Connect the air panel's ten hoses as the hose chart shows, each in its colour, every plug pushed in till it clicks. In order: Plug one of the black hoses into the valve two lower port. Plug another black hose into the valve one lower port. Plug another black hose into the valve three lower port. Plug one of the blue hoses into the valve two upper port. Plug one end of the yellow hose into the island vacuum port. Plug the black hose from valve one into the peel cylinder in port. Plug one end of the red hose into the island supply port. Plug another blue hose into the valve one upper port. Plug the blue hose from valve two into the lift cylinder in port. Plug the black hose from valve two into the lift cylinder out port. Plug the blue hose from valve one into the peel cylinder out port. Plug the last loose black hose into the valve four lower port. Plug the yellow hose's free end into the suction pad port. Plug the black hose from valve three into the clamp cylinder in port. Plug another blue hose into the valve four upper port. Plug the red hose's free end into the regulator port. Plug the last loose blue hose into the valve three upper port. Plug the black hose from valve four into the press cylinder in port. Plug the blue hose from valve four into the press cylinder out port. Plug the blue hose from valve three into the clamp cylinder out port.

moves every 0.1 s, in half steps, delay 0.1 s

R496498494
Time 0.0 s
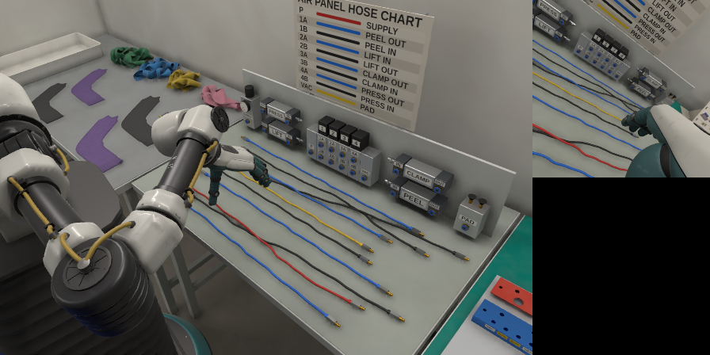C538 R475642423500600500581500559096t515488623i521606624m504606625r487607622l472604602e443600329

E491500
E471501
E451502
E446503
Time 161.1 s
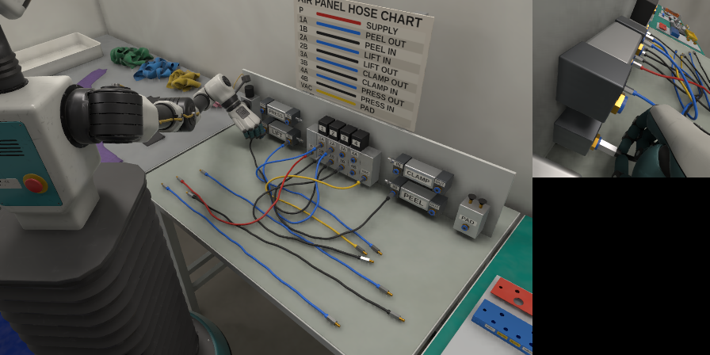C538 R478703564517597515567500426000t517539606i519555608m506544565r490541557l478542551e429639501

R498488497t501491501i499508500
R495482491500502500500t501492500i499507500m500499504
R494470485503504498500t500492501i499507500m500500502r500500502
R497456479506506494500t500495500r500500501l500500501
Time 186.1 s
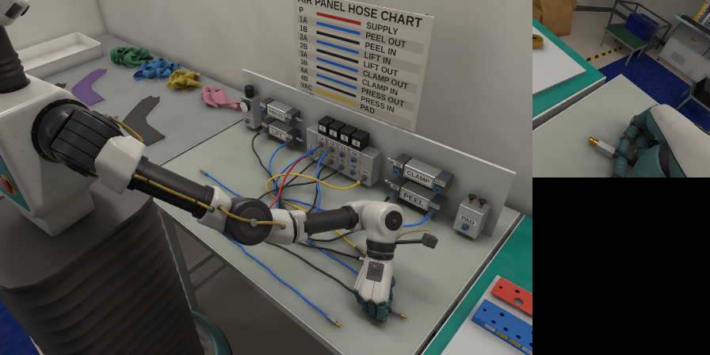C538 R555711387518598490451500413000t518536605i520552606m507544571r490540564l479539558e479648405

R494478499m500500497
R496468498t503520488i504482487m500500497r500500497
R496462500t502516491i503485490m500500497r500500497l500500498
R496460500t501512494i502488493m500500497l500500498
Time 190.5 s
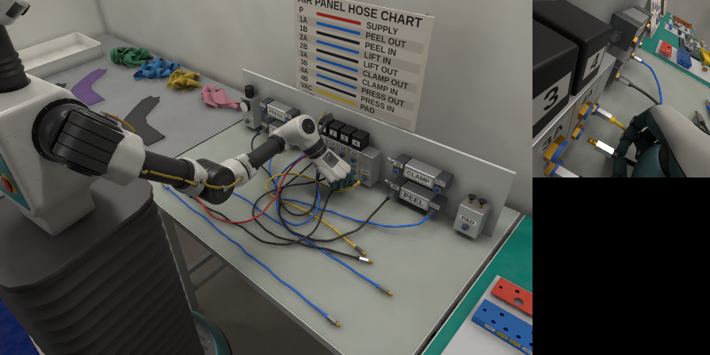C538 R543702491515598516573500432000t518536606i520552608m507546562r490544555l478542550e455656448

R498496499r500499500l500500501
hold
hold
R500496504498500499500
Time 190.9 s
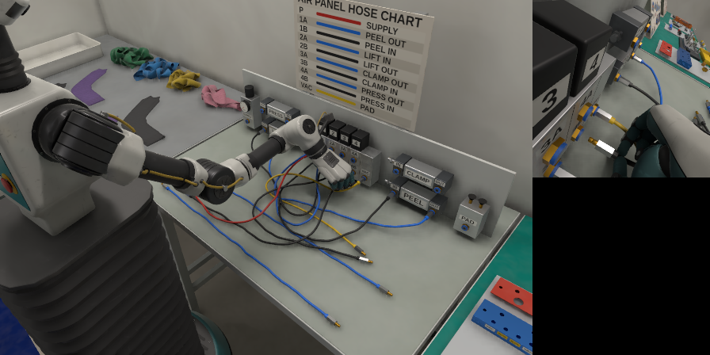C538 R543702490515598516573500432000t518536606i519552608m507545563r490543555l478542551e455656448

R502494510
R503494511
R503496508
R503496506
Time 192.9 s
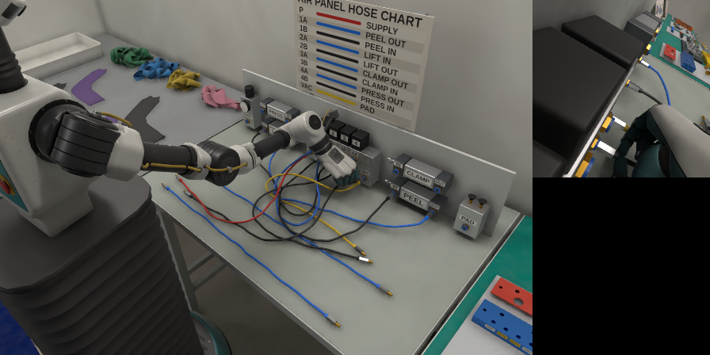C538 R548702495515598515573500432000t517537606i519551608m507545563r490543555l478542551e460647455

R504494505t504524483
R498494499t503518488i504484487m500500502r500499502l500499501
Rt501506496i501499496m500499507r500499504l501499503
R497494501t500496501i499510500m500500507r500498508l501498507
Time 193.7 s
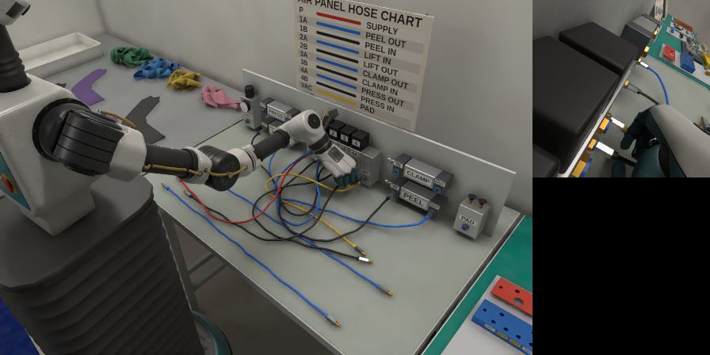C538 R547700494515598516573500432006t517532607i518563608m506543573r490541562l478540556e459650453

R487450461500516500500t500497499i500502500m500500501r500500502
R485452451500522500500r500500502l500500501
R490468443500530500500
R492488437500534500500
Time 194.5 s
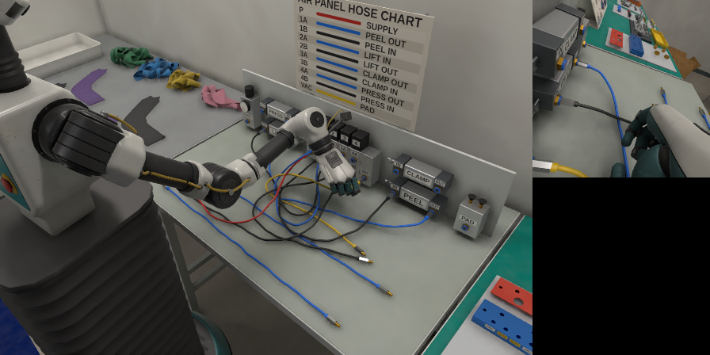C538 R545692472520598510543500410011t517528606i518566607m506543574r490541566l479539560e460656444

R495510436500536500500
R496508435500538500500
R495510436500536500500
R496510435499536502500
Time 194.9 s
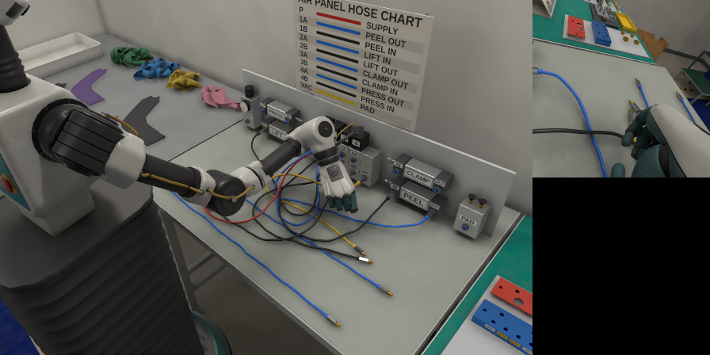C538 R544695459522598504518500402011t517528606i518566607m506543574r490541566l479539560e462657438

R496510435499536502500
R498510436500536500500
R496514439500536500500
R495518441500534500500
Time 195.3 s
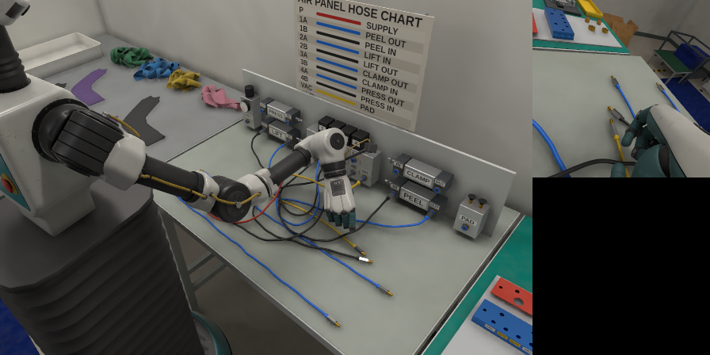C538 R544698445522598499492500400011t517528606i518566607m506543574r490541566l479539560e466657432

R496520452500526500500
R498518465500518500500
R498508483500510500500
hold
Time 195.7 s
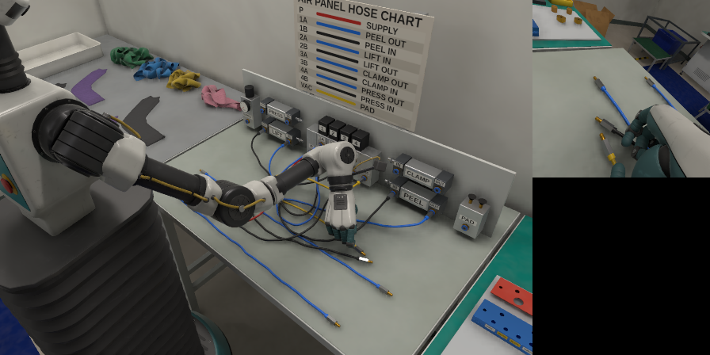C538 R544703436521598495475500403011t517528606i518566607m506543574r490541566l479539560e468657428

hold
hold
R496520498499502502500t500498500i500502500
R496540498499504502500
R496540500500504500500
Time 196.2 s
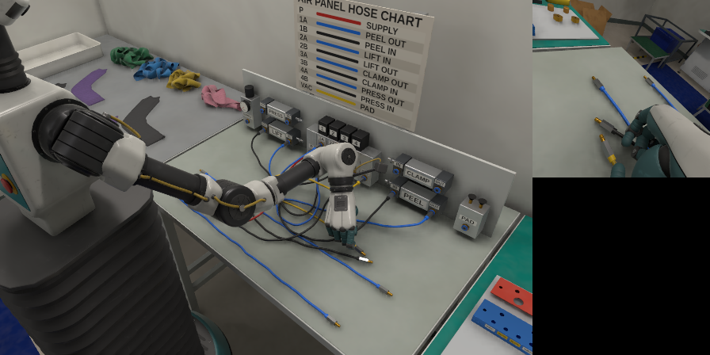C538 R544705436520598495474500403012t517528606i518566607m506543574r490541566l479539560e469656428

R497524501
R496512500
hold
Rt500505500i500496500
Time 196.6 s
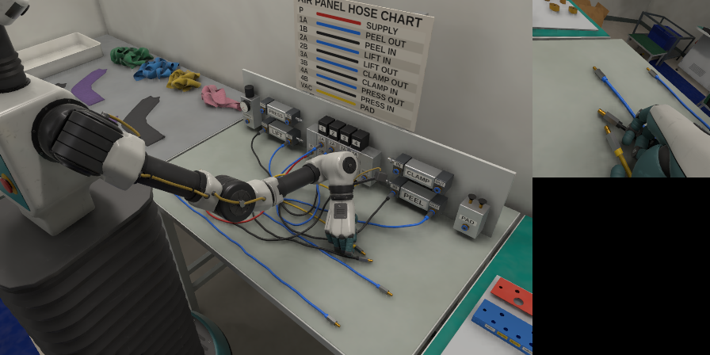C538 R544710436521598494472500404014t517526606i518568607m506543574r490541566l479539560e469655430

R496506498499500502500
hold
Rt500502499i500498499
Rt501511496i502490496m500500498r500500498l500501498
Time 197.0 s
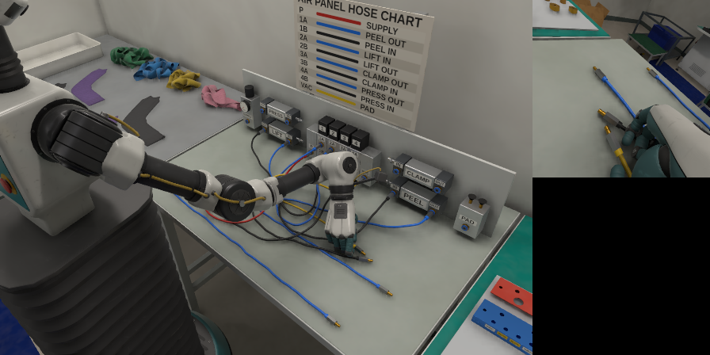C538 R544710436520598494472500404014t517527607i517567608m506543574r490541566l479539560e469655430

Rt501508497i501492497m500500499r500500499l500500499
Rt502517493i503485493m500500497r500500497l500500498
Rt503524488i503483490m500500497r500500497l500500497
Ri503485492m500500497l501500497
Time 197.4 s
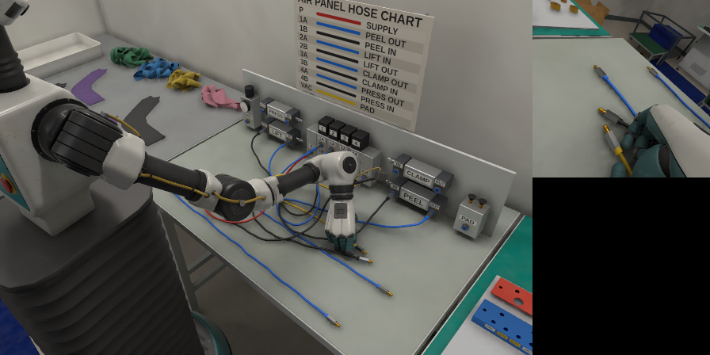C538 R544710437520598495472501404006t518530605i519559604m506543573r490541564l479539558e469655431

Rt502519491i501491497m500500497r500500497
Rt502517492i501492500m500500497r500500497l501501498
Rt502518490i502490498m500500497l500501498
Rt502519488i502488496m500500497r500500497l500500498
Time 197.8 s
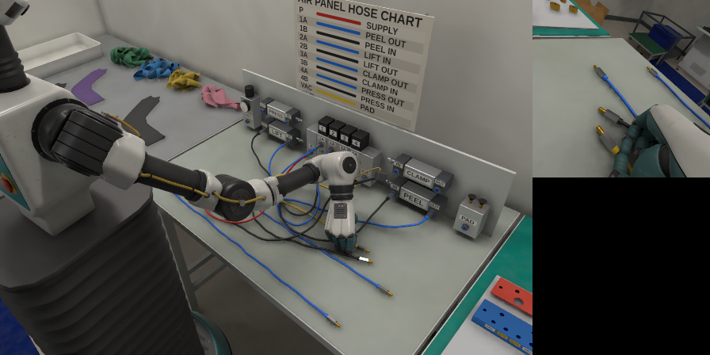C538 R544710437521598494472500404000t519539604i520551601m506543569r490541560l479539555e469655431

Rt502518489i503485491m500500497l500500498
R497502494t502519488m500500497r500501498l500501498
R497494494t502520487i504484489
R497486494i504483488m500501498r499501499
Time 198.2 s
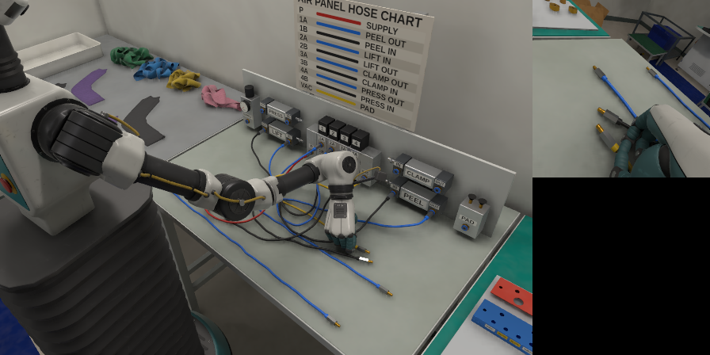C538 R544710437520598494472500404000t519542604i520550604m506543565r490541558l479540552e469655431

R496474495t502521486r499501499l500501499
R496464498
R497460501t503521485i504482487m500501499r500501499
R497468501r500501499
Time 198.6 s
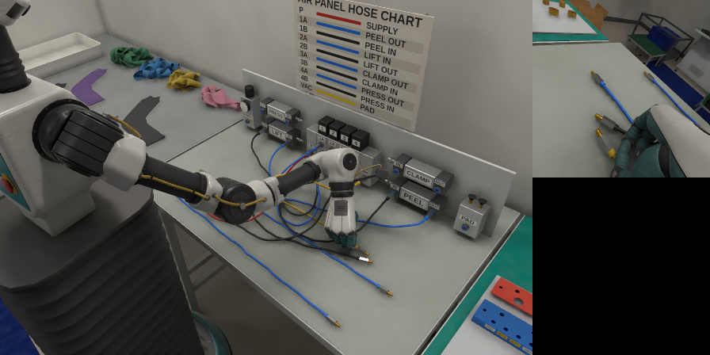C538 R544706436520598494472500404000t519543605i520551605m506544563r490542556l478542551e469656429

R497482501t503521484
Ri505481486
hold
Rt503520484i505482486
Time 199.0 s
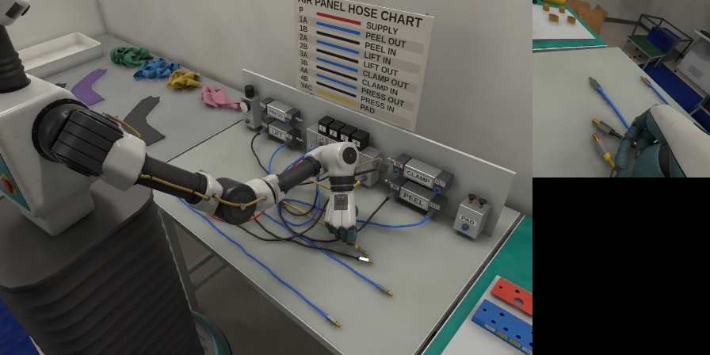C538 R544703436520598494472500404000t519543605i519551606m506545562r490543556l478542551e469655428

Rt502516488i504486490m500501498r500501498l500501498
R498494499t501511491i503490493m500501497
Rt500506495i502495497r500501498
Rt500501497i501499499m500501498r500501498l500501498
Rt499497500i500504502l500501499
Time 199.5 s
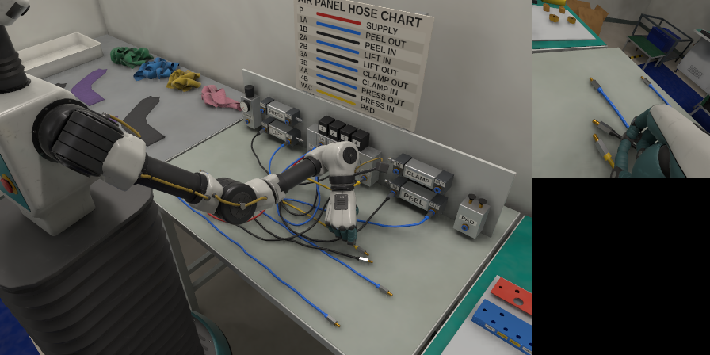C538 R544702436520598494472500404000t518542605i521551606m506546560r490544554l478543549e469655428

Rt499497500m500499503r500500502l501499502
Rm500499505r499500503l501498504
R499502497501502498500t499498501i499502501m500498506r499500503
R503508495501506498500t500494501i499506500m500498507r500498506l501498505
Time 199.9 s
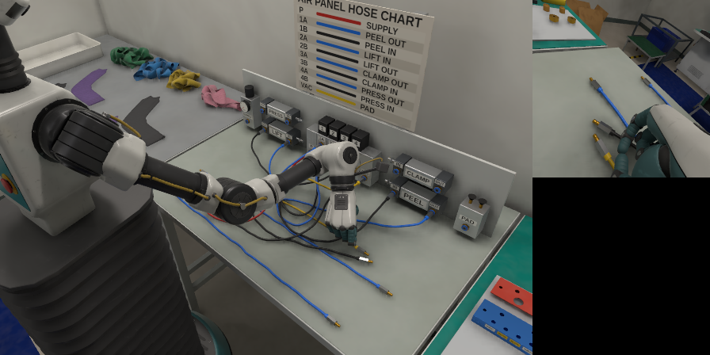C538 R544703436520598494472500404000t518539605i520555607m506545563r490543556l478542551e469655428

R501506494t500490503i498510501m500500507r500498506l501498507
R500500496t500490502i498509500m500500506r500498508l500499504
Rt500494500m500500506r500499505
Rt500498499r500499503l500500502
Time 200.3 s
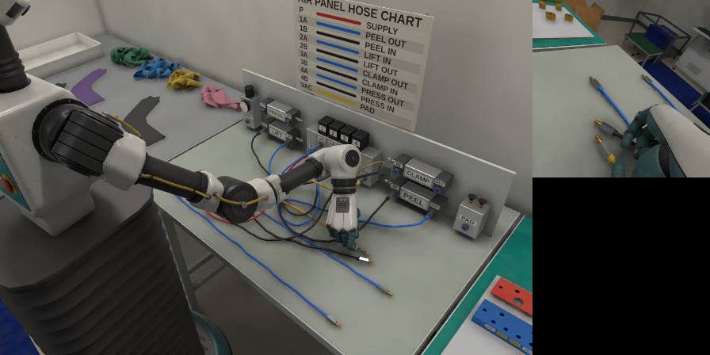C538 R545704435520598494470500405010t517529607i518565608m506544571r490541563l478540557e470655429

Rm500500502r500500502l500500502
Rm500500501r500500501
Rt500501500i500499500r500500501l500500501
R497502501
R497520501
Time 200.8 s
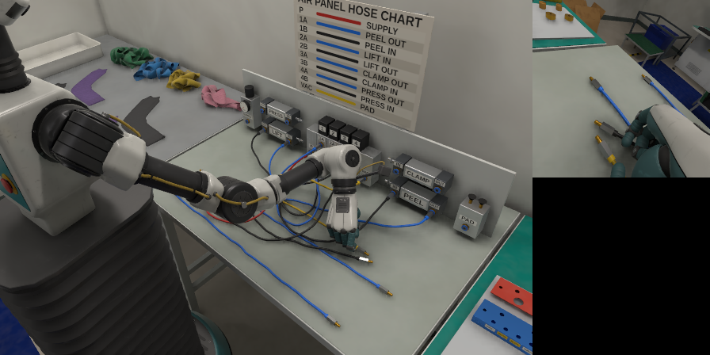C538 R545704435520598494470500405011t517529606i517565608m506544574r490540566l478540559e470655429

R497532501501500503500l501499501
R496532500
R497522501500500500500
hold
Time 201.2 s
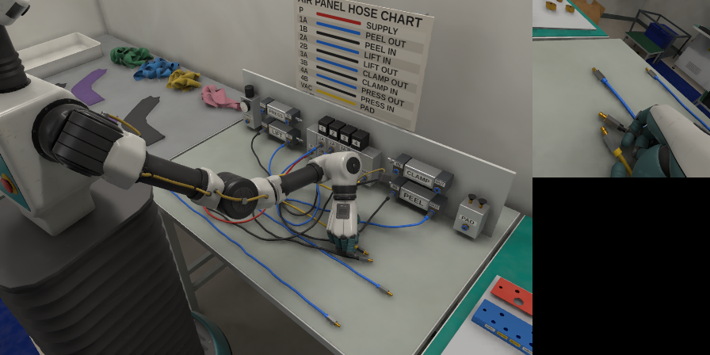C538 R545710435519598494469500405011t517529606i517565608m506544574r490540566l479539560e470653431

Rt500502500i500497500
Rt500505500i500495500
hold
Ri500499500
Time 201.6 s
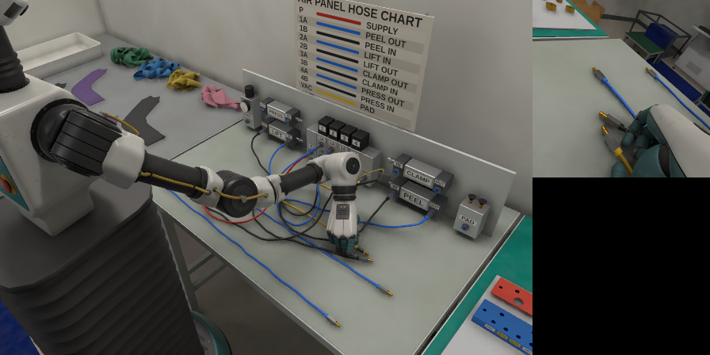C538 R545710435520598493469500405010t517530607i517565608m506544574r490540566l479539560e470653432

hold
hold
Rt500498499i500498499
Rt501507496i502488495m500500498r500500498l500500498
Rt502516490i504480489m500500497r500500497
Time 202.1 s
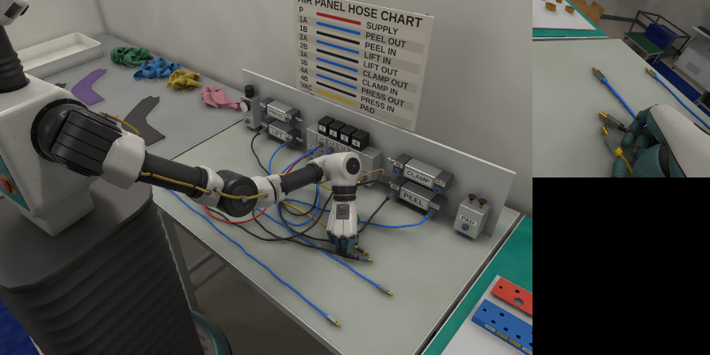C538 R545710435519598493469499405006t518533606i517565608m506544574r490540566l479539560e470653432

Rt503521488i505477486m500500497l501500497
Rt502517490i504481489m500500497r500500497l501501497
R497500501t502517491m500500497r500500497
Rt502517490i504482490m500500497l501501498
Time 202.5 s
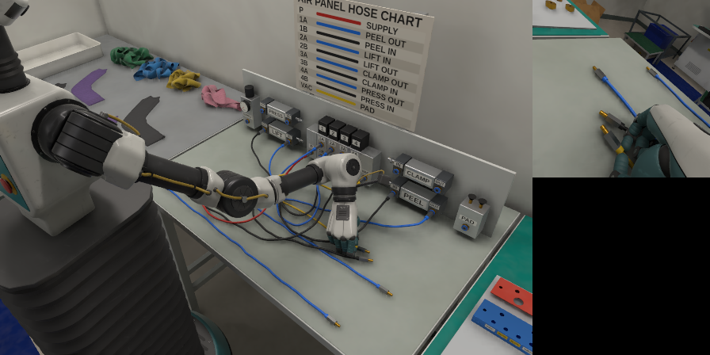C538 R545711435519598493469500405000t519539603i519558605m506544571r490540563l479539557e470653432

R496496498t502518489i504481489m500500497r500500497l500500498
R496490498t502518487i504480487m500500497l500500498
R496480498t503520486i505479486m500500497r500501497l500500498
R498470499
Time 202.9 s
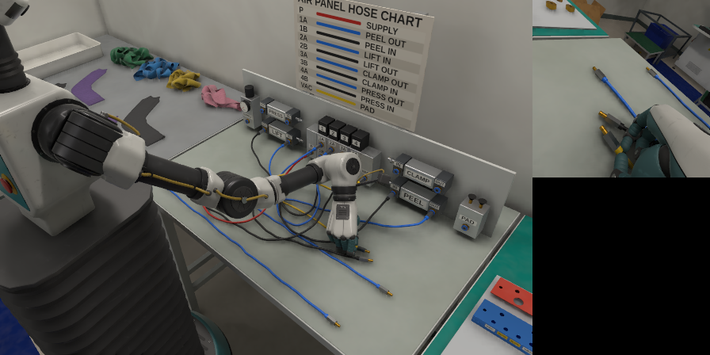C538 R545710435519598494470500405000t518540605i519557607m507544567r490540560l479540554e470653431

R498462499t502519487i504480487m500500497r500501497l500501498
R496460498t502518488i504482489
R496468498t501514491i503485492m500500497r500501497l500501498
Rt500511493i502488494m500501498
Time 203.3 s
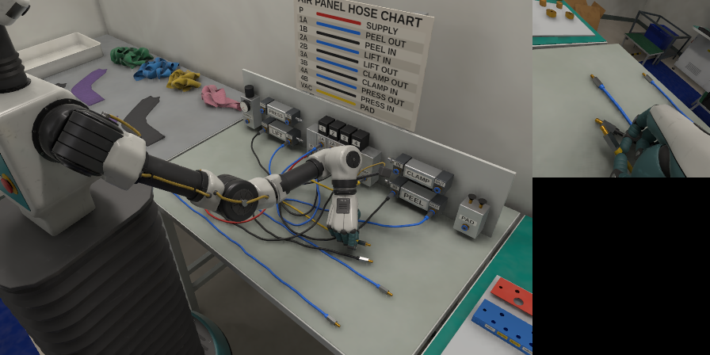C538 R545704436519598494470500405000t518539606i519556607m507544564r490541557l478541552e470654429

Rt501511493l500501499
Rm500501500r499502500
hold
hold
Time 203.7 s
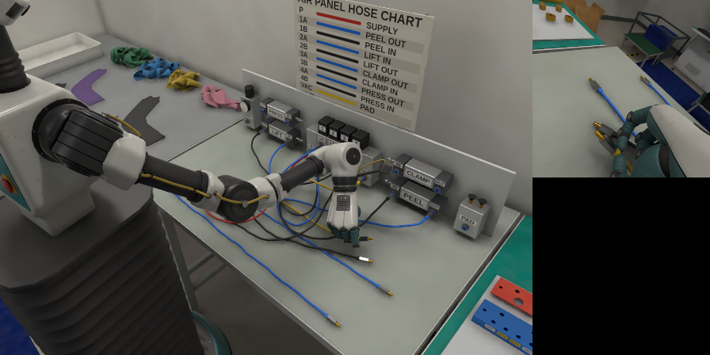C538 R545703435519598494470500405000t519538607i523556608m507545562r490542555l478542550e470654429

R502488488500494496500
R508478472497488492500
R516470452496482486500t501514491i498488492
R520468441496478482500t501513492i498489493
